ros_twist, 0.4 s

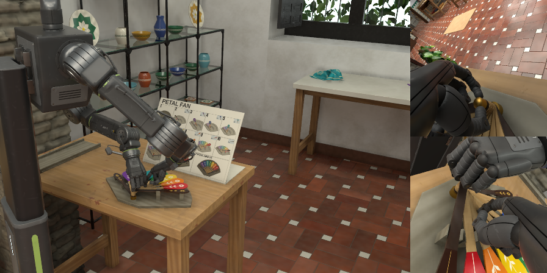R 343 -136 885, -1 1 -100, -56 83 1, 0, tips 27 66 79, 24 92 102, 4 34 54, -8 31 49, -19 32 45. L 249 -110 890, 0 0 -100, 19 98 0, 4, tips 12 -27 91, 18 -48 92, 5 -38 62, -9 -35 55, -18 -33 49. Base. Camera -357 -1390 1639, 55 76 -36, 81 -58 2

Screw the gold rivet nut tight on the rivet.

right_twist: {linear: {x: 0.000, y: 0.000, z: 0.000}, angular: {x: 0.00, y: 0.00, z: 0.00}}
right_gripper: {position: 0.000}
right_thumb: {thumb_x: 0.000, thumb_y: 0.000, thumb_z: 0.000}
right_index: {index_x: 0.003, index_y: 0.000, index_z: 0.001}
right_middle: {middle_x: 0.000, middle_y: 0.000, middle_z: 0.000}
right_ring: {ring_x: 0.000, ring_y: 0.000, ring_z: 0.000}
right_little: {little_x: 0.000, little_y: 0.000, little_z: 0.000}
left_twist: {linear: {x: 0.000, y: 0.000, z: 0.000}, angular: {x: 0.00, y: 0.00, z: 0.00}}
left_gripper: {position: 0.000}
left_thumb: {thumb_x: -0.012, thumb_y: 0.020, thumb_z: 0.010}
left_index: {index_x: 0.010, index_y: -0.016, index_z: 0.009}
left_middle: {middle_x: 0.000, middle_y: 0.000, middle_z: 0.000}
left_ring: {ring_x: 0.000, ring_y: 0.000, ring_z: 0.000}
left_little: {little_x: 0.000, little_y: 0.000, little_z: 0.000}
cmd_vel: {linear: {x: 0.000, y: 0.000}, angular: {z: 0.000}}
